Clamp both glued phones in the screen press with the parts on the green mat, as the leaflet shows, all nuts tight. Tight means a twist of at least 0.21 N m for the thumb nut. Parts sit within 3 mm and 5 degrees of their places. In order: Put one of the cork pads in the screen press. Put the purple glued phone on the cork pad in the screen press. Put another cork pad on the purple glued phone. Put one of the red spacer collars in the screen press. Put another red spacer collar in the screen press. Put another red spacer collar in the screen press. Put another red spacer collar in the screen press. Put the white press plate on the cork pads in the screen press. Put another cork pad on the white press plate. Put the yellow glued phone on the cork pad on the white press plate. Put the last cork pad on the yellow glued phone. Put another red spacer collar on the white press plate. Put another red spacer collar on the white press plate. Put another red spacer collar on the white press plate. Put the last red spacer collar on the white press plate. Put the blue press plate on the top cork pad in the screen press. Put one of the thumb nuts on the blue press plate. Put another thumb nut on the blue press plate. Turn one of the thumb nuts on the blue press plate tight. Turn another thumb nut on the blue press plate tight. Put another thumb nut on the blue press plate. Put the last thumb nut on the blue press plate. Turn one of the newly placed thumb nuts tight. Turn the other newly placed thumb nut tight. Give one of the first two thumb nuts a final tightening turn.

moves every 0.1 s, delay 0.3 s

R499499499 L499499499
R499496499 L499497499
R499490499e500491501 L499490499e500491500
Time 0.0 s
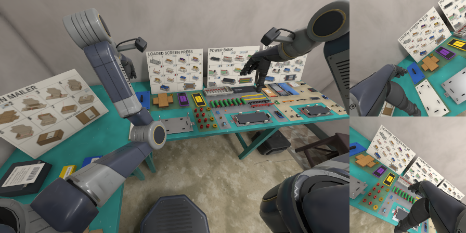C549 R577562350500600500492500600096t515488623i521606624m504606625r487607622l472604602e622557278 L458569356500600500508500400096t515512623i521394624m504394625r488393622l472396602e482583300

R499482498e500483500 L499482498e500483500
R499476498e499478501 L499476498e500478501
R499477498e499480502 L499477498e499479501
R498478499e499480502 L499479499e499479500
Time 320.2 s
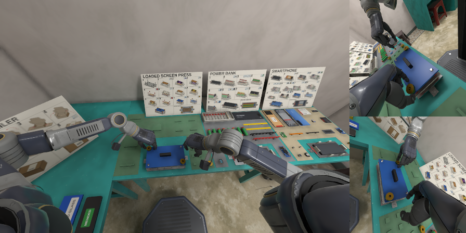C549 R525636311500600500420500560021t514521624i515572625m507543574r490540566l479539560e615601263 L469647321500600500400500502021t515478624i515426626m506457574r490460566l479461559e388570278

R512497508500482501500 Lt501488497i501510496m500499498r500500498l500500498
R512497508500482501500 L500501499500502501500t502480495i503517494m500500497r500500497
R513497508500482500500 L500501499500506501500t502477493i503518493l501500497
R512498507500483500500 L501500499500513500500m500500497r500500497
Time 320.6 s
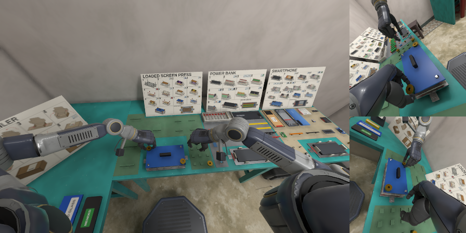C549 R531635315500600500407500536021t514521624i515572625m506543574r490540566l479539560e619592265 L469647321501600500402501482016t514477625i515435626m506457574r490460566l479461559e386567275

R509498506501487500500 L501500499500520500500t502478493i503518493m500500497r500500497l501500498e508510510
R507498504501491500500 L501500499500526500500m500500497l500500498
R504499501500495500500 L501500498500529500500t499478493i503519493m500500497r500500497l500500498
R502500500500497500500 L501500498500529500500e516505520
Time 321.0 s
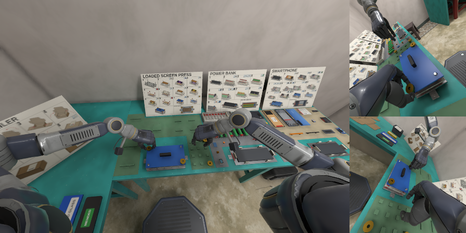C549 R536634319500600500400500510021t514521624i515572625m507543574r490540566l479539560e620589269 L469648321500600500400500492011t516474624i516439624m506457571r490460563l479461556e387570276

L500500498500529501500t496478493m500500497r500499497l500499498
L500500498500529501500
L500500499500529500500m500500497r500499498l500499498e521500522
L500500499500529500500
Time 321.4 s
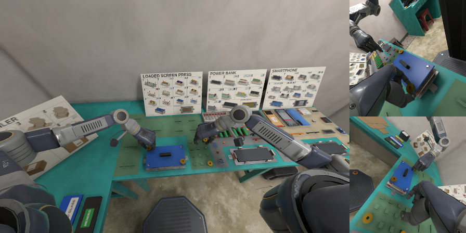C549 R538633320499600500400499500021t514521624i515572625m507543574r490540566l479539560e619589270 L469647321501600500405500532011t519473624i516438624m506456567r490460559l479461554e392573282

L500501499500529501500
L500501499500529501500t494479494m500498499r499499499l500499499e525498521
L500500499500529500500t492479494
L500500499501529500500e524495518
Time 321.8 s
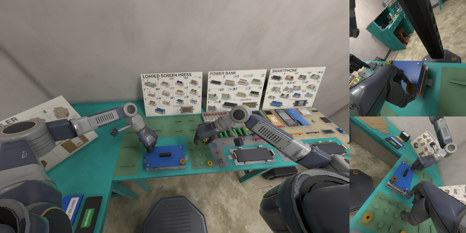C549 R538634320499600500400499500021t514521624i515572625m506543574r490540566l479539560e619589270 L469648320501600500428500569011t520473624i516438625m506456564r490459557l479459552e400573291

L500501499501529501500t490480493r500498499
R500499499 L499501499500528501500
L498501499500523501500
L496501499501517501500t501484495i504521491e513495508
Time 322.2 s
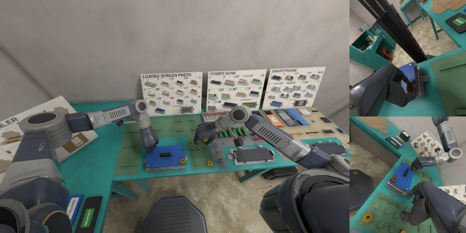C549 R538634320499600500400499500021t514521624i515572625m507543574r490540566l479539560e619589270 L469648320501600500464500593012t522473624i516437625m506455562r490458556l478458551e410572299

L494500501501509501500t506490497i503522491
Lt508490498i501517494
Lt507494499i501514495
Lt507497500i502511496
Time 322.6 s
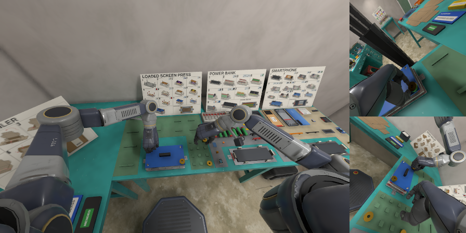C549 R538634321499600500400499500021t514521624i515572625m507543574r490540566l479539560e618589270 L470648320501600500498500600000t508461620i517441624m506455562r490457556l478458551e417570304

Lt506504502i501507498
Lt506507503i500504499
R497499499 Lt506509503i500502499
R496499500 Lt506511504i500500499m500501501r500501501l500500501
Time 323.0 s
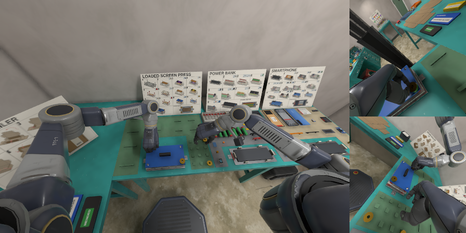C549 R538633321499600500400499500021t514521624i515572625m507543574r490540566l479539560e618589271 L470648320501600499501501600000t509456620i516443624m506455562r490457556l478458551e418570304

Lt507511504i500499500m500501503r500501503l501501502
Lt507511504m500501504r500501504l501501503
Lt507510503i500499501m500501504r500501504l501501503
Lm500501504r500501503l500501503
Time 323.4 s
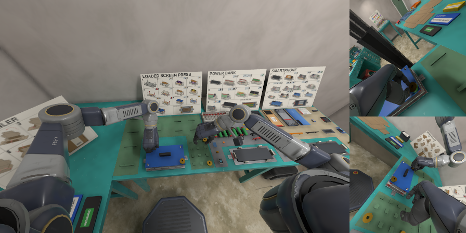C549 R537633321499600500400499500021t514521624i515572625m506543574r490540566l479539560e618589271 L470647320501600499501501600000t508458620i516441624m506455563r490457556l478458551e418570305

L494501500t499499500i500501500m500500501r500500501l500500501
Lt496496499m500500498r500500498l500500498
L495500500t497498499i500501499m500500498l500499498
R499500499 Lt499500499i500499499m500500498r500500498
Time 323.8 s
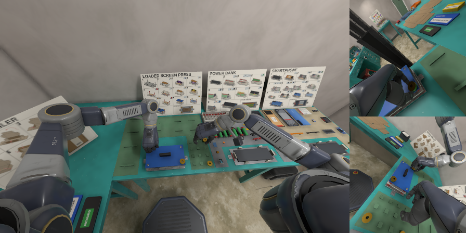C549 R537633321499600500400499500021t514521624i515572625m507543574r490540566l479539560e619589271 L470647320501600500501500600009t514470624i515436626m506457568r490459561l478460555e418570304

Lt500502499i500499499m500499499
Lt502508500i500494499m500500502r500500502l500500501
L499500499t505510501i501492500m500499504l501502503
Lt505508501m500500504
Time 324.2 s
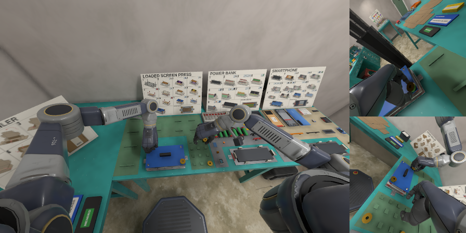C549 R538633321499600500400499500021t514521624i515572625m506543574r490540566l479539560e619589271 L469647320500600500501500600010t509470623i515434625m506456566r490458559l478459553e418570304

Lt503503501i500499501m500500506r500500502l500500502
Lr500500502l500500502
L500500499500494500500t501499500m500500504
L500500499500484500500r500500502l500500502
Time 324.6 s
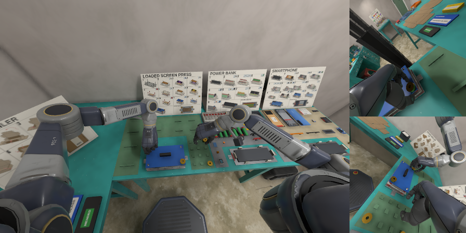C549 R538633321499600500400499500021t514521624i515572625m507543574r490540566l479539560e619589271 L469647320500600500500500600023t514479624i516427625m506456569r490459561l479461556e418569304

L499500499501472500500r500500502e480505488
L499500499501460499500r500500502l501500502e470505481
L499500499500453499500l501500501
L500500499500451499500r500501501e463505470
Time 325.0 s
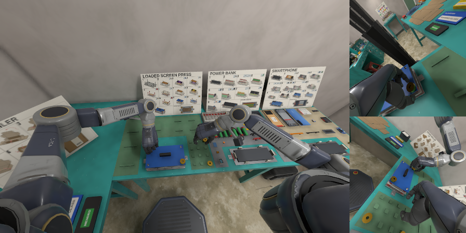C549 R538633321499600500400499500021t514521624i515572625m506543574r490540566l479539560e619589271 L469647320499600500483500599021t515478624i515428626m506456574r490459563l478461558e415570303

L500500499500458500500r500501501
L499500499500472500500
Li499499499
L499501499500501500500
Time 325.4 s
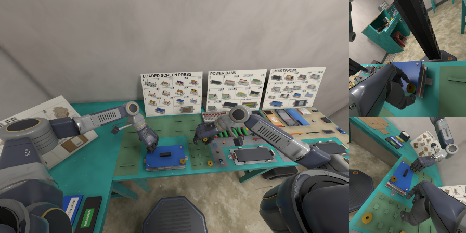C549 R538633321499600500400499500021t514521624i515572625m507543574r490540566l479539560e619589271 L469647321500600500424500565021t515478624i515428626m506456574r490459565l479461559e401572292

L499501499500505500500
L499500499
Li500500501
hold
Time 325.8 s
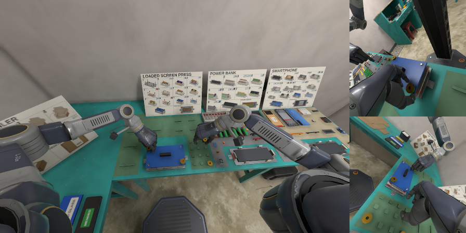C549 R538633321499600500400499500021t514521624i515572625m507543574r490540566l479539560e619589271 L469647320500600500415500553022t515478624i514427625m506456574r490460566l479461559e396573287

hold
Li501501500
hold
Lt500493500i500506500
Lt500491500i500505500
Lt500496500i500506500
Lt500502500i500507500
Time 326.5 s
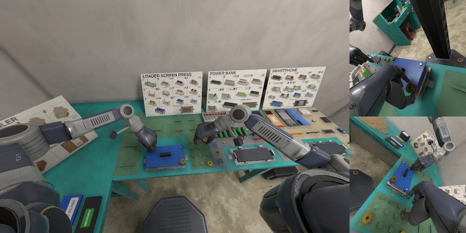C549 R538633321499600500400499500021t514521624i515572625m506543574r490540566l479539560e619589271 L469647320500600500416500554021t515478624i515427625m506456574r490460566l479461559e396573287

hold
Lt501495499i501505498
Lt502481496i503516495m500500498r500500498l500500498
Lt503470490i505526489m500500497r500500497
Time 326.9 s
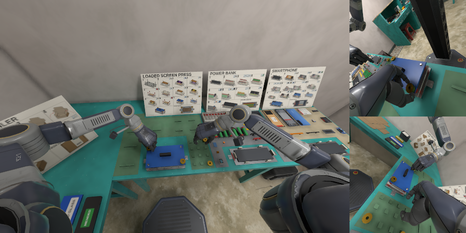C549 R538633321499600500400499500021t514521624i515572625m506543574r490540566l479539560e619589271 L469647320500600500416500554015t515475624i515432626m506456574r490460566l479461559e396573287

Lt504464485i506533484l501500497
Lm500500497r500500497
Lm500500497r500500497l501499498
Lt505467486i504530486m500500497l500500498
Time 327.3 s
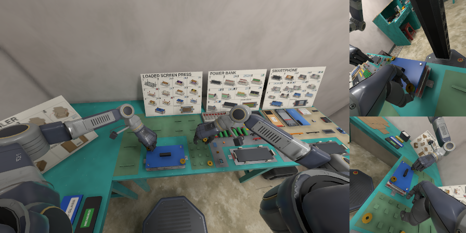C549 R538633321499600500400499500021t514521624i515572625m507543574r490540566l479539560e619589271 L468647321500600500416500554011t515472624i517436625m506456572r490460564l479461558e396573287

Lt505469488i504528488m500500497r500500497l500500498
Lt506472489i504525489m500500497l500500498
L501500499500506500500t505475491i503523491m500500497r500499497l500499498
L500500499501518500500t505477492i503521492m500500497l500499498e513499513
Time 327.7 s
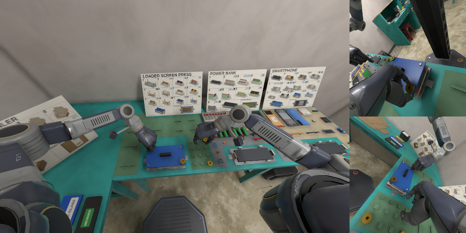C549 R538633321499600500400499500021t514521624i515572625m506543574r490540566l479539560e619589271 L468647320500600500416500555010t514471624i516437625m507456569r490460561l479460555e396573287

L500500499500525500500t504478493i503519493m500500497
L500500499500527500500t502480494i503518494m500499498r499499499l500499499e522497520
L500500499500521500500l500499499
L499500498500510500500t497479493i504520493m500499499
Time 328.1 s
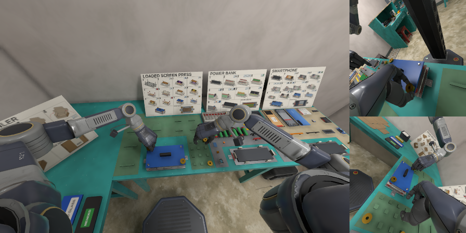C549 R538633321499600500400499500021t514521624i515572625m507543574r490540566l479539560e619589271 L469648321500600500424500565010t516471624i515437625m507456565r490459558l479459552e399573290

Lt495480493r500499499
hold
Lt494480493i503520493r500499499
hold
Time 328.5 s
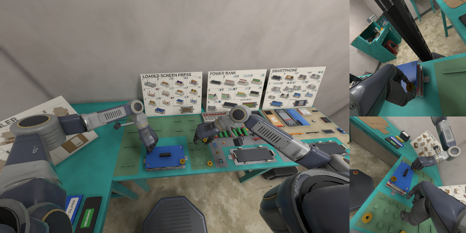C549 R538634320499600500400499500021t514521624i515572625m507543574r490540566l479539560e619589270 L468648320500600500445500584010t522471624i515436625m507455563r490458557l478458551e405572295

Lt494479492i503521492
L500500498500505500500
L500500499500512500500
L500500499500517500500t494478493i504522492
L500500499501518500500e515496511
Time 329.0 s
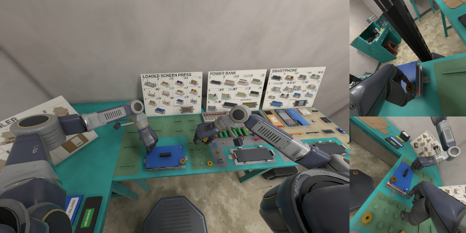C549 R538634321499600500400499500021t514521624i515572625m507543574r490540566l479539560e619589270 L468648320500600500445500584010t520471624i515436625m507455562r490457556l478458551e405572295

L500500499501514500500t491478492i504523491
L499501499500508500500
Lt489480493i504522492
hold
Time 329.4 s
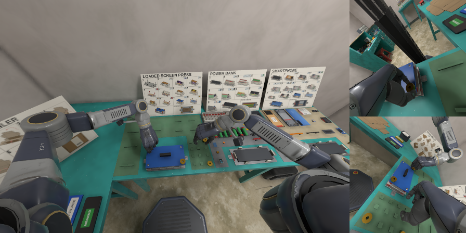C549 R538634321499600500400499500021t514521624i515572625m507543574r490540566l479539560e619589270 L469648320500600500465500594010t522471624i515436625m507455562r490457556l478458551e410572299

Lt487481493i504521492
hold
hold
L499500499500508501500
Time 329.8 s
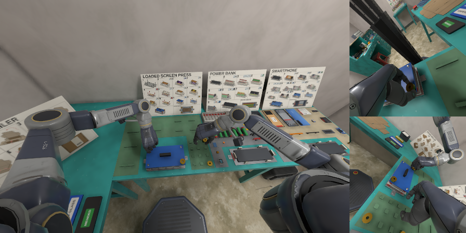C549 R538634321499600500400499500021t514521624i515572625m507543574r490540566l479539560e619589271 L469648321501600500471500596010t522470624i515436625m507455562r490457556l478458551e411572300

L499500498500516501500t487479492i504523491
L501501499501519500500t488478492i505526490
L504500500501518499500t491477491i504525490e515496509
L505500500501511499500t491476491i503525490
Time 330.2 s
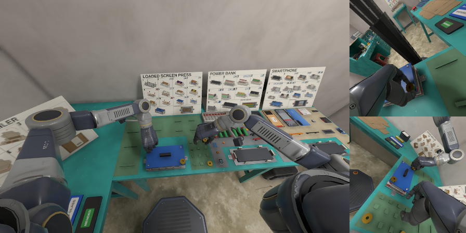C549 R538634321499600500400499500021t514521624i515572625m506543574r490540566l479539560e619589271 L468648320500600499475501597011t520471624i515435625m507455562r490457556l478458551e412572301

L508499499500504498500t502474490i500522490
L510499499t504476491i503520491
Lt503479492i500517492
Lt497483493i497515493
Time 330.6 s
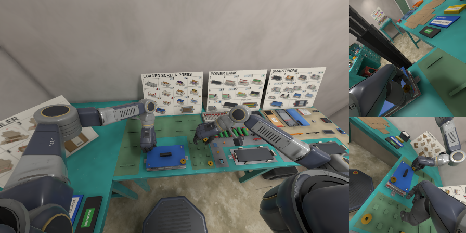C549 R538633321500600500400500500021t514521624i515572625m507543574r490540566l479539560e620589271 L467648320499600500498500600006t514469623i517440624m507455562r490457556l478458551e417570303

Lt497488495i499512495
Lt498494498i500506498
Lt500498499i501502499
Lt501500500i502500500
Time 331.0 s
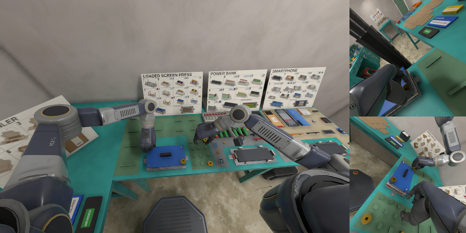C549 R538633321500600500400500500021t514521624i515572625m507543574r490540566l479539560e620589271 L467648320499600500499500600000t519464622i518442623m507455562r490457556l478458551e417570303

L510498499t500501500i501499500
L509498499t498502500i500498500
Lt497503500i499498500
Lt494510501i499492501m500501505r500500503l501502502
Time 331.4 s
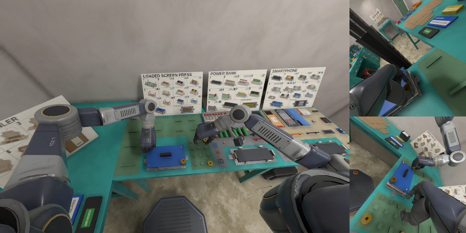C549 R538633321500600500400500500021t514521624i515572625m507543574r490540566l479539560e620589271 L467648320499600500499500600003t521465623i519440624m507455562r490457556l478458551e417570303

Lt491511501i498491501m500502507r500501504l501503503
Lt490510500i497490500m500501508r500502507l500501504
R500500498500501499500t501498500i500502500 Lt497504500i497492500m500500506r500501504l500501503
R502503496500503499500 Lt500500501i496495499m499500505r500500504
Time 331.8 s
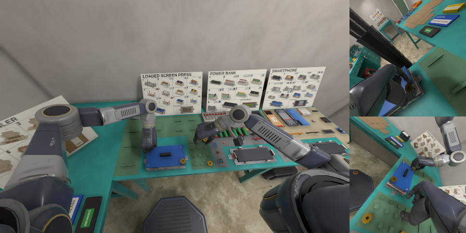C549 R538633321499600500400499500021t514521624i515572625m506543574r490540566l479539560e619589271 L468647320500600500499500600013t522472623i519434625m507455563r490457556l478459551e417570303

R504506493500507500500i500502500 Lt502498501i499502500r500500502l500500502
R508511489500511500500t500499500e505504477 Li500505500r500500502l500500502
R511514486500514500500e506505469 Lr500500502
R513516485500516500500e505507463 Ll501500502
